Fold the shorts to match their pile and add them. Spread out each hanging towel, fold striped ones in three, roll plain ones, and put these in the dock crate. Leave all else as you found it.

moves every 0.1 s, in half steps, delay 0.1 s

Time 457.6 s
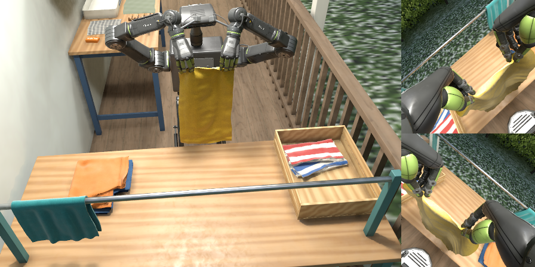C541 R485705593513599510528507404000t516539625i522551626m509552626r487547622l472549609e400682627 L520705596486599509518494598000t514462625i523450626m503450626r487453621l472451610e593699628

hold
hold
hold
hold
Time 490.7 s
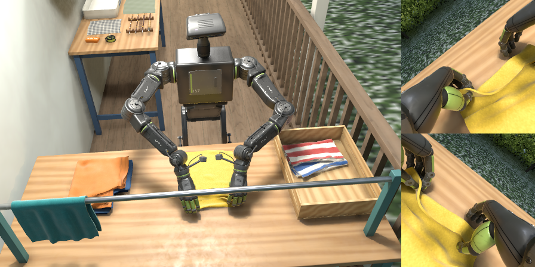C541 R487820501513599503523500403060t515510624i521584625m504585625r487585622l472587609e420739567 L526817502486599502511500599000t516452620i524441625m504441623r487443622l472441609e589757580

Lt504475485i496520492
Lt504474485m501505499r500501500l500501500
Lm501505498l500501500
Li496520491l500501500
L500498500t504473484i496521491r500501500l500501500
L500498494m500506498
L500498487r500501500l500501500
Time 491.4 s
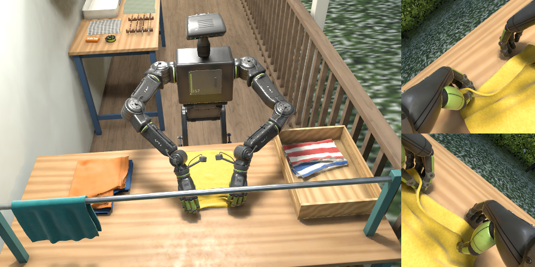C541 R487820501513599503523500403060t515510624i521584625m504585625r487585622l472587609e420739567 L526817501486599502511500599000t515449620i529447624m504440624r487444622l472442609e588757580

L500498481i490514494r500501500
L503500476
L502504474i492515493
L504506478t508477486i496518492
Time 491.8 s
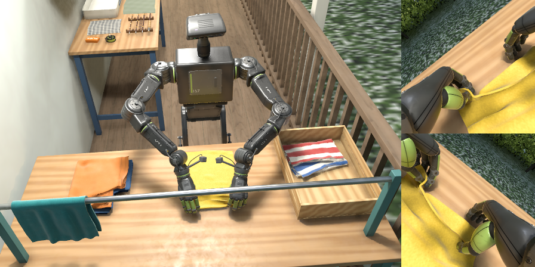C541 R487820501513599503523500403060t515510624i521584625m504585625r487585622l472587609e420739567 L526818496486599502511500599000t511448619i523445625m503439624r487445622l472443609e584758578

L502504485
L503504491
Lm501509496l500501500
L500498500r500501500
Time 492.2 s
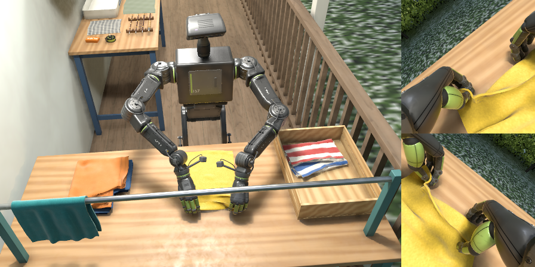C541 R487820501513599503523500403060t515510624i521584625m504585625r487585622l472587609e420739567 L526819493486599502511500599000t511448619i523445625m503439624r487445622l472444609e582759578

hold
hold
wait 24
L501498496
L503498489
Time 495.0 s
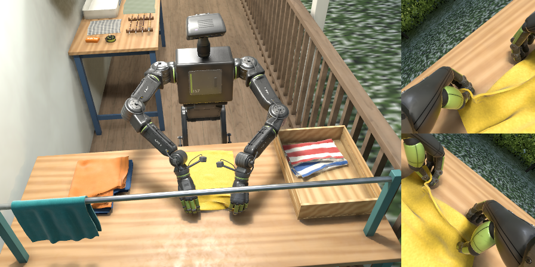C541 R487820501513599503523500403060t515510624i521584625m504585625r487585622l472587609e420739567 L526819493486599502511500599000t511448619i523445625m503439624r487446622l472444609e581759577

L504496486
L504496486e483494493
L504496486
L505496488
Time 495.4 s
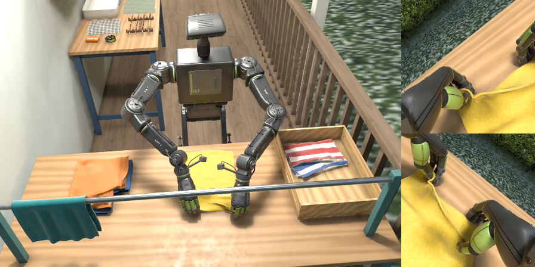C541 R487820501513599503523500403060t515510624i521584625m504585625r487585622l472587609e420738567 L527819489486599502512500599000t511448619i523445625m503439624r487446622l472444609e579758576

L504498492
hold
hold
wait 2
L499492504497500499500
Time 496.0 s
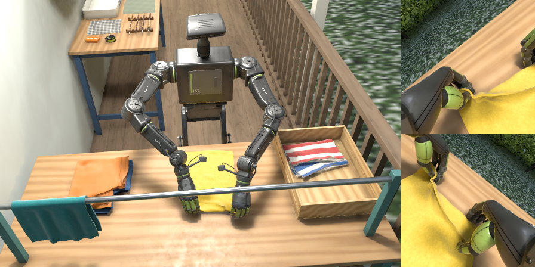C541 R487820501513599503523500403060t515510624i521584625m504585625r487585622l472587609e420739567 L528819488486599502511500599000t511448619i523445625m503439624r487446622l472444609e577758576

L498486507496500499500
L500482513491500499500
L500482519489500499500
L499488523489500499500
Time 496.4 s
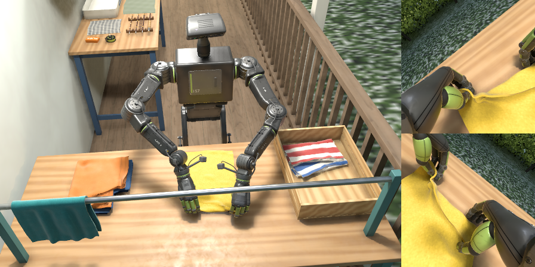C541 R487820501513599503523500403060t515510624i521584625m504585625r487585622l472587609e420739567 L527816489487599497511504599000t511448619i523445625m503439624r487446622l472444609e582757577

L497496524487500500500
L495502525487500500500
L496502526489500499500e520504511
L497502524491502499500
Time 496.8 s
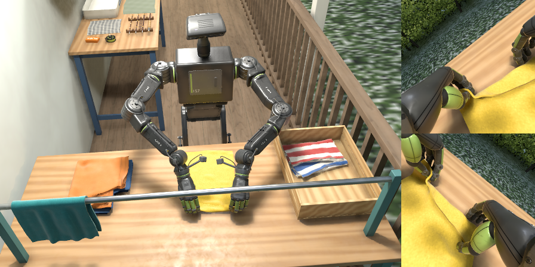C541 R487820501513599503523500403060t515510624i521584625m504585625r487585622l472587609e420739567 L527816494487598488511513598000t511448619i523445625m503438624r487446622l472444609e588758580

L497500518494502500500
L499500511496500501500
hold
hold
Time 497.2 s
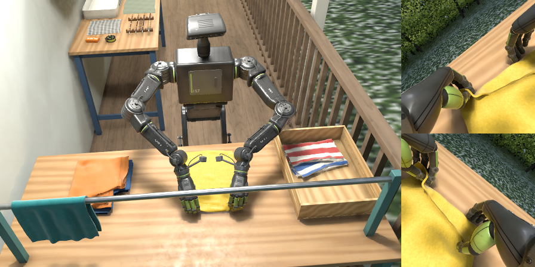C541 R487820501513599503523500403060t515510624i521584625m504585625r487585622l472587609e420739567 L527816496487598484512518598000t511448619i523445625m503438625r487446622l472444609e590759581

hold
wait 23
L500500508
L500502515
L501504516497500499500
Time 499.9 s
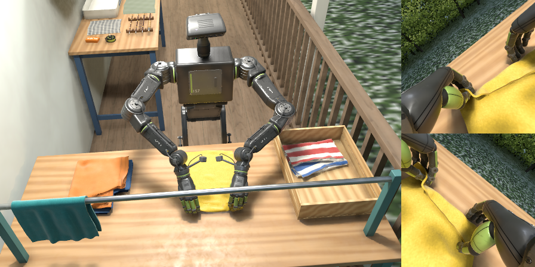C541 R487820501513599503523500403060t515510624i521584625m504585625r487585622l472587609e420739567 L526817498487598484512518598000t511448619i523445625m503438625r487446622l472444609e591759582

L502504514
L501502510
hold
hold
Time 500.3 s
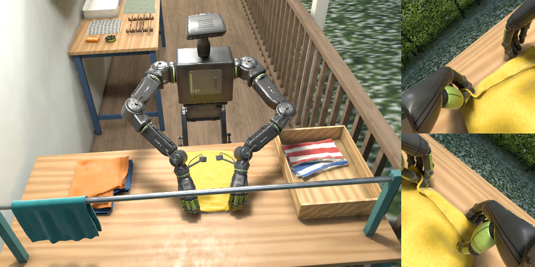C541 R487820501513599503523500403060t515510624i521584625m504585625r487585622l472587609e420739567 L527818499488598483512519598000t511448619i523445625m503438625r487446622l472444609e592760583

hold
L500498506
L499500511501500502500t507486492i497512494m501506497r500497500l500497500
L500500513503500501500t505507501i498499498m501499499r500491500l500493500
L501500510t504524505i499489501m501494501r500488500l500491500
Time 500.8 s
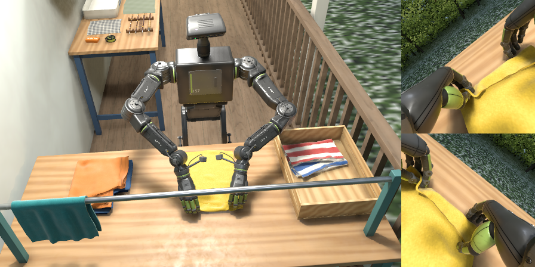C541 R487820501513599503523500403060t515510624i521584625m504585625r487585622l472587609e420739567 L527818501487598483512518598000t511448619i523444625m503438624r487444621l472442609e593761583

L501500510502500499500t504529506i498487501m501494501r500488500l499488500
L500500513503500501500t505528505i498487501r500493500l500491500
L500500513504500501500t501511501i499495500
L502500512t500501500
